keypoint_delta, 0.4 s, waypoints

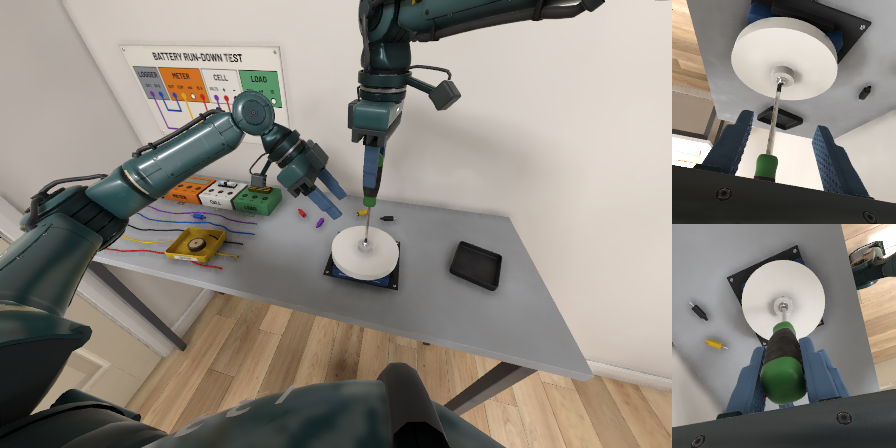R 65 189 354, 0 100 0, -40 0 -92, 29. L 2 259 371, 64 76 -10, 17 -2 99, 56. Base. Camera 1242, 0 65 76, 100 0 0

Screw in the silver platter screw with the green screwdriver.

R501502501494500467503499530 L500501501500499500500499500 B500500500
